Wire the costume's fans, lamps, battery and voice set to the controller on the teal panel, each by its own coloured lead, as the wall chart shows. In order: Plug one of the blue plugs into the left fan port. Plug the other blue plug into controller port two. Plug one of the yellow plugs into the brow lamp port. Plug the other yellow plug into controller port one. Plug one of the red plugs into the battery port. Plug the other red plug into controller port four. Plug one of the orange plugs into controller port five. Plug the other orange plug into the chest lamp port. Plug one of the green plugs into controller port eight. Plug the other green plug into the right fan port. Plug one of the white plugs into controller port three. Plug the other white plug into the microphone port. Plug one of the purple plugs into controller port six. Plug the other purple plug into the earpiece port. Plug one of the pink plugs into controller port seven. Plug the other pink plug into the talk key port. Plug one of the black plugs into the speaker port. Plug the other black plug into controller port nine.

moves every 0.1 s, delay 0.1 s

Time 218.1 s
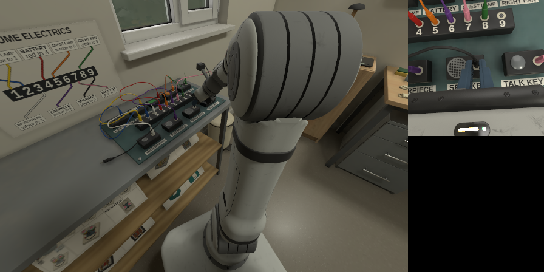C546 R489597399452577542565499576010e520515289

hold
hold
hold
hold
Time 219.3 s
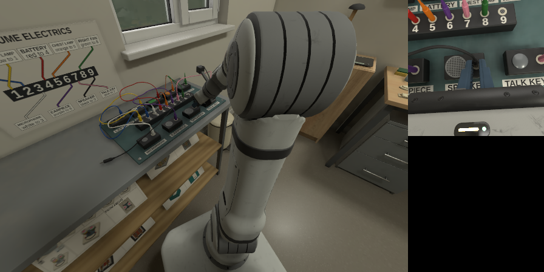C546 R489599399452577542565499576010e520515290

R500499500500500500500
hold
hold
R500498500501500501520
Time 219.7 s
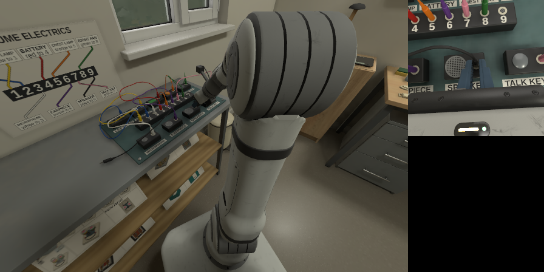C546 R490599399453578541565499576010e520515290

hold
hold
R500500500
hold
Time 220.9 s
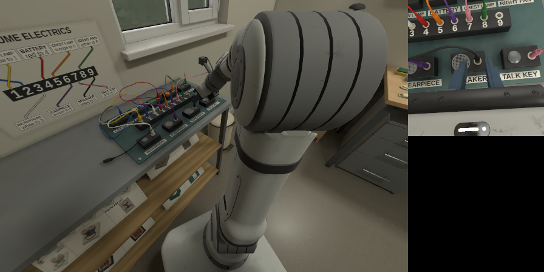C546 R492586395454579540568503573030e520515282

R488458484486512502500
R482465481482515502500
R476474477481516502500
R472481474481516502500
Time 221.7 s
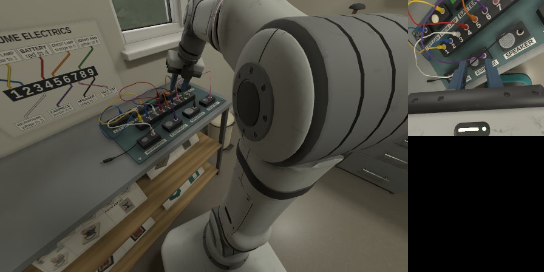C546 R472567374462591516591533526030e520515276

R467499469481516503500
R467500469480516503500
R467499469480517503500
R467499470481517502500
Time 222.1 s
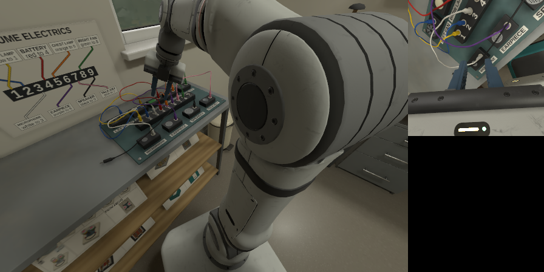C546 R458567361461592499592538494030e520515277

R467499470481516502500
R466500470481516503500
R466501471481517503500
R468503470481517503500
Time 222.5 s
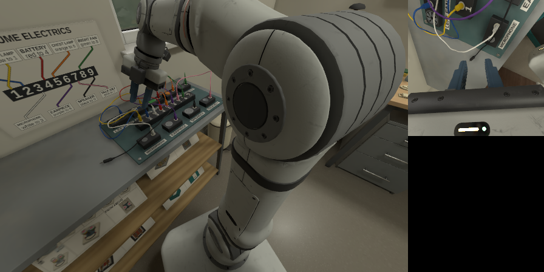C546 R444567349457589485586535462030e519515279

R469508472481516503500
R471515475481516503500
R475524479480517502500
R479531482480517502500
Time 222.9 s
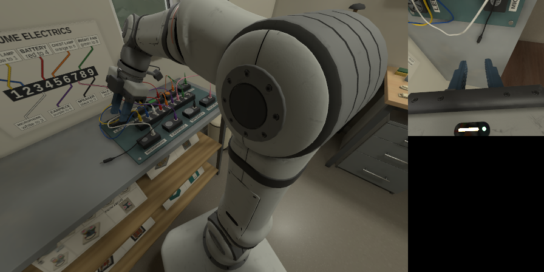C546 R432573338449582473572523434030e517515280

R484537487481517503500
R488540490483516503500
R492543494485514502500
R494543496488511501500
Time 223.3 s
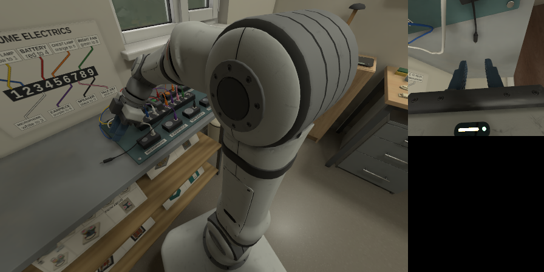C546 R426590333440572466554506416030e514515284

R497534498493507501500
R499521499
R500510500500501500500
hold
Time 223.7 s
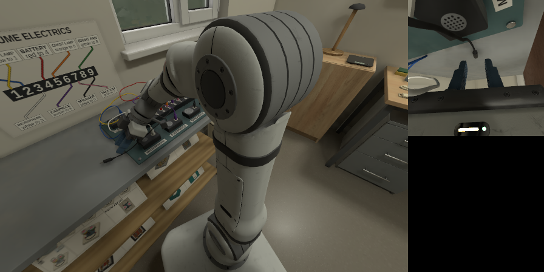C546 R426600332437569465549500413030e512516287

hold
hold
R493503496
R485506492
R478510488500499500500
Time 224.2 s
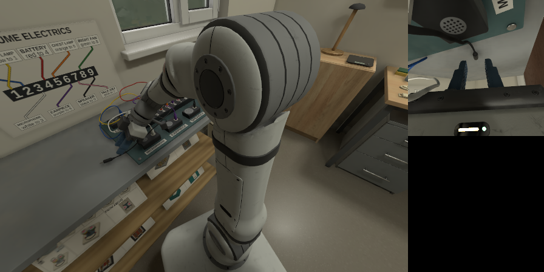C546 R424601331437570465549500413030e511516288

R476512488
R482514491
R491513495
R497509498
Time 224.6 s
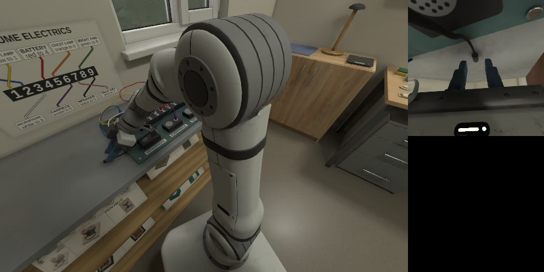C546 R415606327438570465550500413030e506517291

R499506499
hold
R501501500
hold
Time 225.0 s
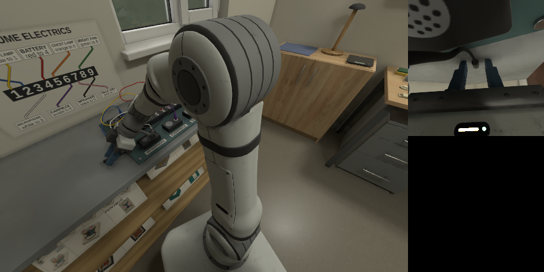C546 R415608327437569465550501413030e506517292

hold
R500501500500500500470
hold
hold
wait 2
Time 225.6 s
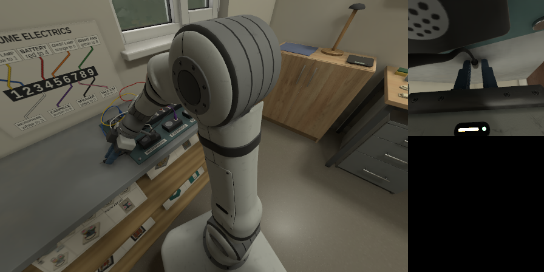C546 R415608327437569465550501413012e505517292

hold
R500498500
R500494500
R500482500501498500500
R501468501503497499500
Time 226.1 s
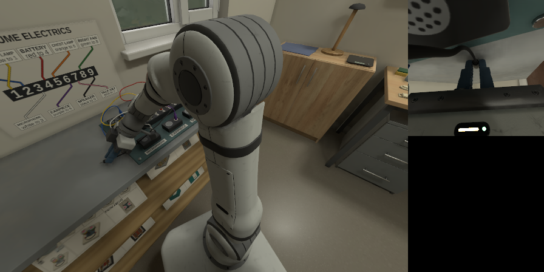C546 R415607327437569465550501413011e507516290

R502455503506494499500
R504448504510490499500
R507447507514487499500
R510448510516485499500
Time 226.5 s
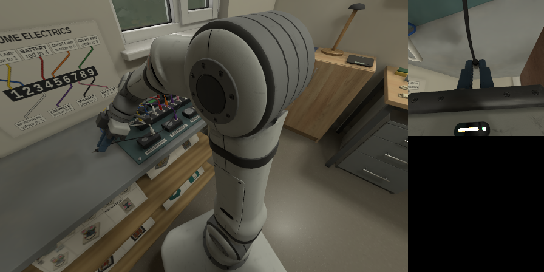C546 R416588328442574466559509420011e513515284

R514452516517484498500
R518457522517484498500
R523466528517484499500
R528478534517484499500
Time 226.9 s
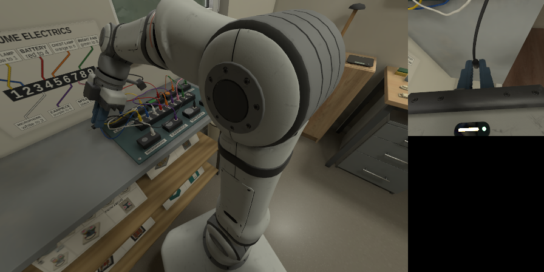C546 R423568336451583474576526440011e514515283

R532489540517484498500
R534496542517484498500
R535500543518484498500
R535502544518484498500
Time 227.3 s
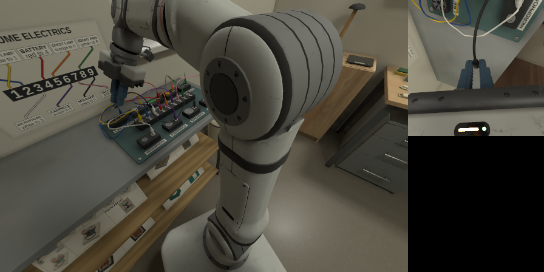C546 R437563352458589484587536467011e514515285

R535502544518484498500
R535503544518484498500
R535502544518485498500
R535502545518485498500
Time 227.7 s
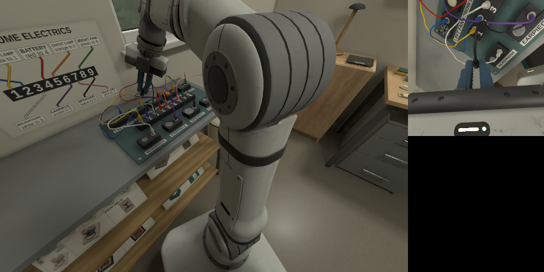C546 R452564371462592499592538498011e514515289

R536502545518484498500
R535502545518484498500
R535503545518484498500
R535503545518484498500
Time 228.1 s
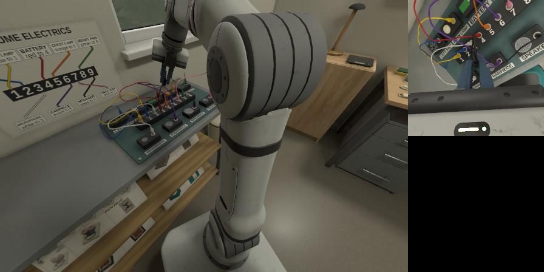C546 R467564389463592513590532529011e515516294

R535506544518485499500
R533512543518485499500
R531522539518485498500
R527532534518484498500
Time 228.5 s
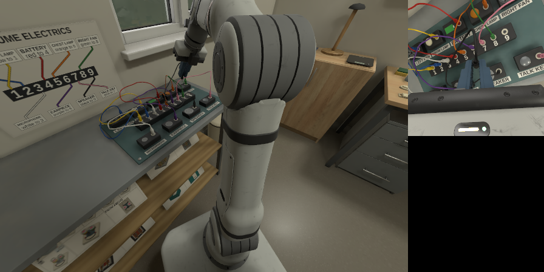C546 R481567408460588528581519556011e517517300

R520541528517485499500
R512547522515488499500
R501544519511492499500
R489533519507495499500
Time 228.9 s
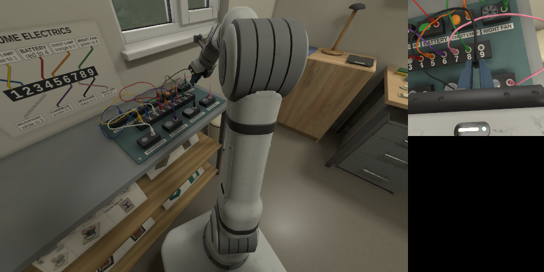C546 R488584418455581538568503574011e519519306

R481522520503497499500
R480511518
R485505513501500500500
R491504507
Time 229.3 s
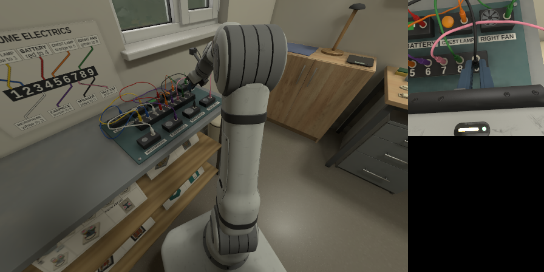C546 R481592426455580539565499576011e516522314

R496505503
R499507501
R499507500
R500505500
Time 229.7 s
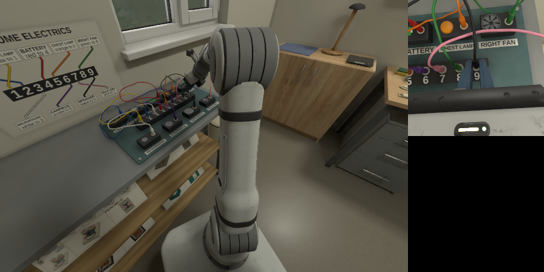C546 R479594428454579540565499576011e516522315

hold
hold
hold
hold
R500503499502500502500
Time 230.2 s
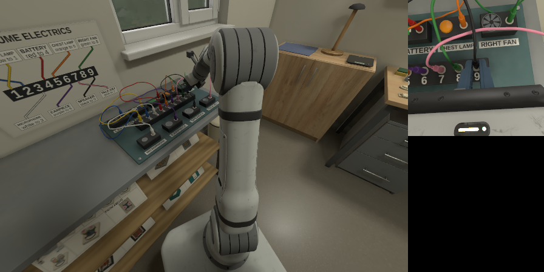C546 R479595428454579540565499576011e516523316

R501504499504500505500
R501508499503500504500
R501512499
R500511500499500498500
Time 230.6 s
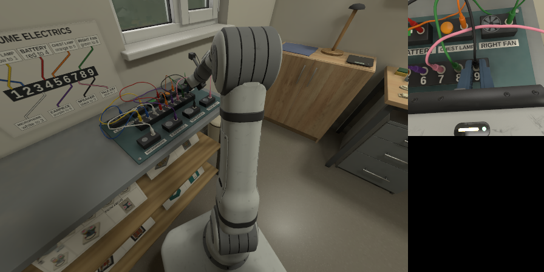C546 R479596428450575544565498576011e517522315

R500511500497500497500
R500511500495500496500
R500506500496500497500
R500503500499500499500
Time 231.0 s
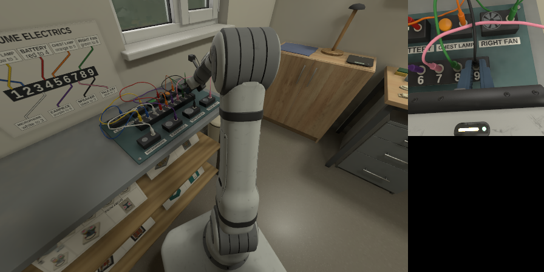C546 R479598428452577542565498576011e516523316

R500500500501500501500
R500499500
hold
hold
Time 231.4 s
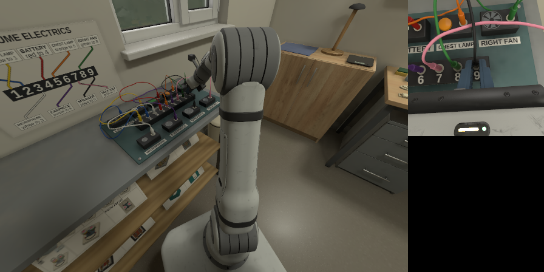C546 R479598428452577543565498576011e516522315

R500499501500500500519
hold
hold
hold
hold
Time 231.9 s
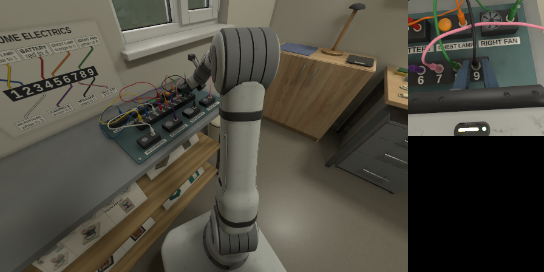C546 R479597428452577542565499576029e516522315

hold
R501498499
R502495497
R505487494
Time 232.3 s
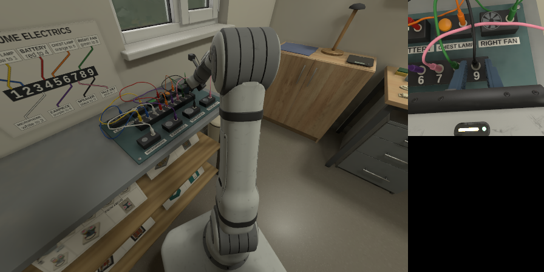C546 R480597427452577543565498576030e516522315

R509476491
R509464488499500499500
R507456484496500496500
R504455478493500492500
